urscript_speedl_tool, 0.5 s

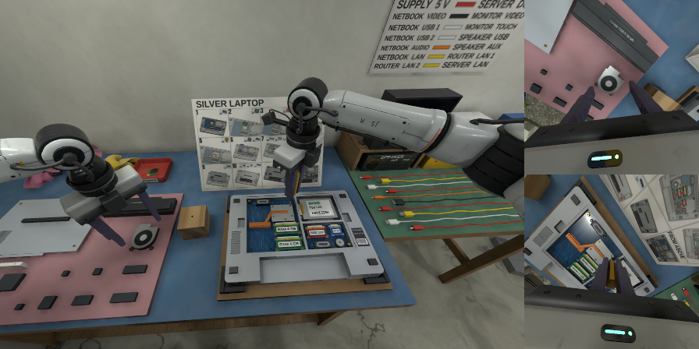R 84 408 345, 0 100 0, 69 0 73, 17. L -319 446 252, 0 100 0, 66 0 75, 82. Base. Head 0 45. Camera 1336, 0 71 71, 100 0 0

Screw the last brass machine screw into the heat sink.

speedl(in_tool([-0.002, 0.002, 0.014, 0.00, 0.00, 1.73]), a=5) # right
rq_move(255) # right
speedl(in_tool([0.000, 0.000, 0.000, 0.00, 0.00, 0.00]), a=5) # left
rq_move(91) # left
set_base([0.000, 0.000, 0.000])
set_head([0.00, 0.00])
